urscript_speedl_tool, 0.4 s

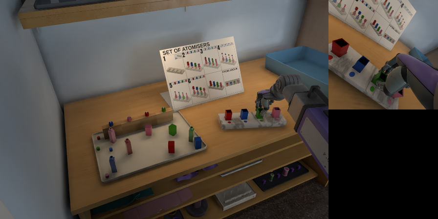R 394 606 826, 1 100 4, -5 -4 100, 18, tips 16 30 122, 24 64 123, 7 63 123, -8 29 64, -17 31 56. Base. Camera 1466, -3 57 82, 100 5 0

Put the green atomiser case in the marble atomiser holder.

speedl(in_tool([0.002, -0.001, 0.001, 0.00, 0.00, 0.00]), a=5)
rq_move(201)
set_thumb([-0.006, -0.062, 0.024])
set_index([0.006, 0.029, 0.005])
set_middle([0.003, 0.036, 0.014])
set_ring([-0.002, 0.000, 0.003])
set_little([-0.004, 0.000, -0.002])
set_base([0.000, 0.000, 0.000])
